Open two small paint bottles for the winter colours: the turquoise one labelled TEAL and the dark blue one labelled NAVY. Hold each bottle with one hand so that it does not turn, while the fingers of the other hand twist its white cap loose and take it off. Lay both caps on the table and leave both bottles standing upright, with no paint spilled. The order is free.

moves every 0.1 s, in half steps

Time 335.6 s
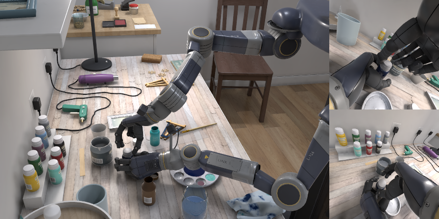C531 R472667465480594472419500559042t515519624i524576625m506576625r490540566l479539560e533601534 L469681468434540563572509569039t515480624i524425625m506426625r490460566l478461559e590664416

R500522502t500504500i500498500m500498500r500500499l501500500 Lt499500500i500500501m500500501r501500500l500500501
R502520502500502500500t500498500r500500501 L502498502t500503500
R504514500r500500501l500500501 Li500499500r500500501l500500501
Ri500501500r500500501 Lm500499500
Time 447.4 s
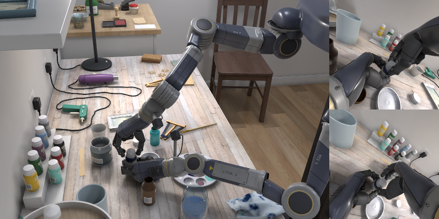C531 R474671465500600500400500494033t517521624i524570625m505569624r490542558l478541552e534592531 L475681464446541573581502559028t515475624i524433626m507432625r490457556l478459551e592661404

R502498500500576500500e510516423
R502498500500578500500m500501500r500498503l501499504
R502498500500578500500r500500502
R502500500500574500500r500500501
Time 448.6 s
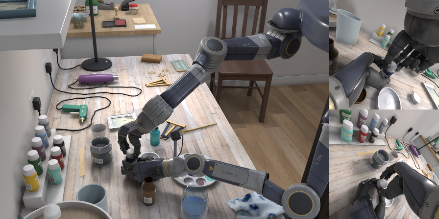C531 R474671464500600500429500571027t515521624i524562626m506563625r490540566l479539559e540601507 L475681463446541573581502559028t515475624i524433626m507432625r490457556l478459551e592661404

Rt502523495i499496498m500496497r500500497l501500497
Rt501519495
Ri499492498r500500497l501501497
Rt501518495i498491497m499492497r500500497
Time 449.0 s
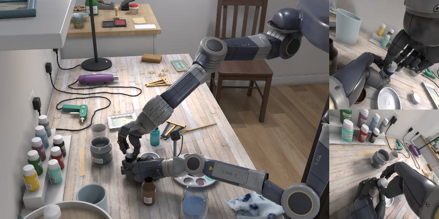C531 R474671464500600500429500570024t515526624i524565625m506566625r490540563l479539556e540601506 L474681464446541573581502559028t515475624i524433626m507432625r490457556l478459551e592661404

Rt502520494i498490497m499491497l500500498
Rt502522493m500490496r500500497l500500498
Ri499490497l500500498
R502498504500486500500r500501497l500501498e492488517
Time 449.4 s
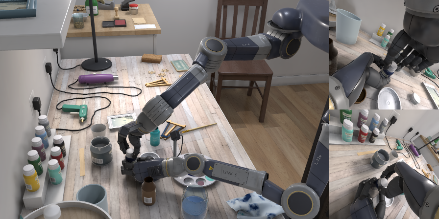C531 R474671464500600500428500570024t515526624i523565625m506565624r490540559l479540553e540601506 L474681463446541573581502559028t515475624i524433626m507432625r490457556l478459551e592661404

R502498504500472502500
R501498506500464502500
R501498506500462500500t499522493m499492497r500501498l500501498
R502498504500462500500e488484541 Lt504455478m499522491
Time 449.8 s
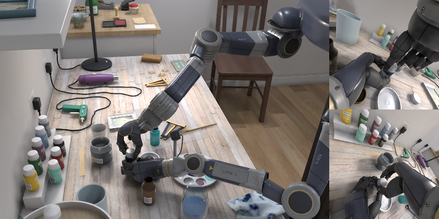C531 R474671464500600500414500552024t519526624i523565625m506564624r490541557l479541552e536597516 L474681463445541573581502559028t515475624i524433626m507432624r490457556l478459551e592660404

R502498504500462500500
R502498504500462500500t494522493i499489497r499501499
R502498504500464500500
R502498504500476500500 Lm497521492
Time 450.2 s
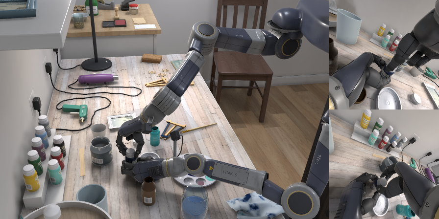C531 R474671465500600500403500525022t521527624i524566625m505563624r490542556l478542551e535594525 L474682463445541573580502559028t516476624i524433626m508432624r490457556l478459551e592661404

Rt491521493m501495498r500501500
R500498502500496500500
Rt490521493i498488496
hold
hold
